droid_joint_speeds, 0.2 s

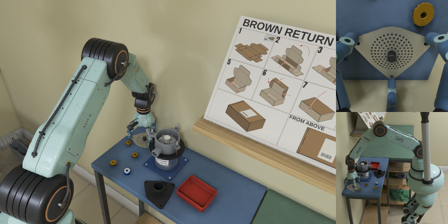R joints -16 46 88 -3 40 -43, 529 154 21, 0 0 -100, 48 88 0, 116, tips 0 -66 147, 57 33 146, -57 33 147. Torso joints 291. Base. Camera -158 -442 834, 66 46 -59, 59 -81 4

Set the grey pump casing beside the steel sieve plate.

[-0.01, -0.11, 0.03, 0.00, 0.08, 0.00, 0.18, 0.000, 0.000, 0.000, 0.000, 0.000, 0.000, 0.000, 0.000, 0.000, 0.000, 0.000, 0.000, 0.00]
